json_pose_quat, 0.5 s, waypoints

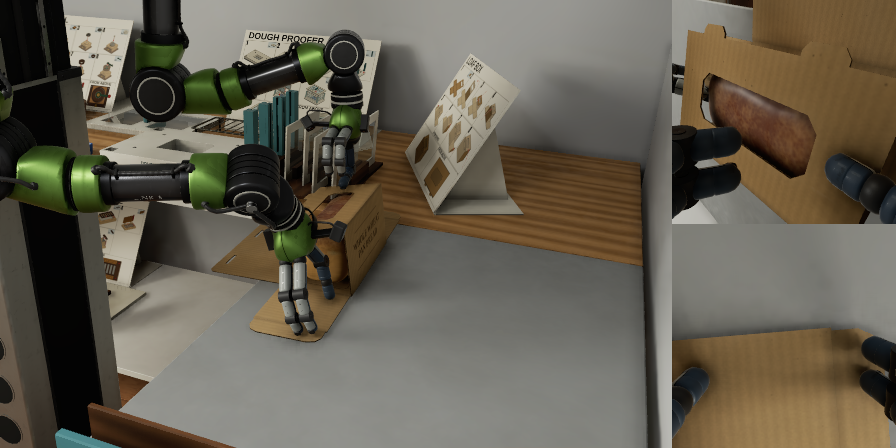R 453 -21 20, 32 -2 -95, 5 -100 4, 96, tips 0 -57 146, 12 56 146, -12 56 147. L 391 232 127, 14 -64 -76, -4 76 -65, 46, tips 0 32 130, 12 -31 131, -12 -31 130. Base. Camera 797 -861 548, -32 86 -40, 93 36 2
{"right": {"position": [0.453, -0.021, 0.020], "rotation": [0.014, 0.986, 0.028, 0.161], "gripper": 0.096, "thumb": [0.000, -0.057, 0.146], "index": [0.012, 0.056, 0.146], "middle": [-0.012, 0.056, 0.147]}, "left": {"position": [0.391, 0.232, 0.127], "rotation": [0.058, -0.041, 0.937, -0.342], "gripper": 0.046, "thumb": [0.000, 0.032, 0.130], "index": [0.012, -0.031, 0.131], "middle": [-0.012, -0.031, 0.130]}, "base": [0.000, 0.000, 0.000]}

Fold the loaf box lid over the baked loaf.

{"right": {"position": [0.446, -0.023, 0.023], "rotation": [0.021, 0.986, 0.044, 0.162], "gripper": 0.088, "thumb": [0.000, -0.050, 0.145], "index": [0.012, 0.047, 0.146], "middle": [-0.012, 0.048, 0.147]}, "left": {"position": [0.392, 0.232, 0.125], "gripper": 0.047, "thumb": [0.000, 0.033, 0.130]}}
